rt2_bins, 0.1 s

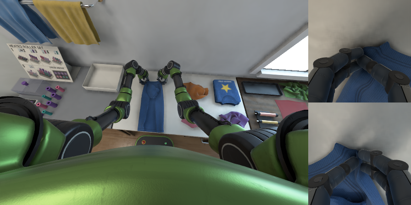R 657 -43 800, 0 0 -100, -26 -96 0, 0, tips 0 -9 146, 12 7 147, -12 7 148. L 647 123 798, 0 0 -100, 25 -97 0, 0, tips 0 4 144, 12 -3 146, -12 -4 147. Base. Head 3 66. Camera 94 3 1600, 41 2 -91, 5 -100 0

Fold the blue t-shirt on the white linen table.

0 128 128 128 128 128 128 255 128 128 128 128 127 128 128 128 128 128 128 128 128 128 128 255 128 128 128 128 128 128 128 128 128 128 128 128 128 128
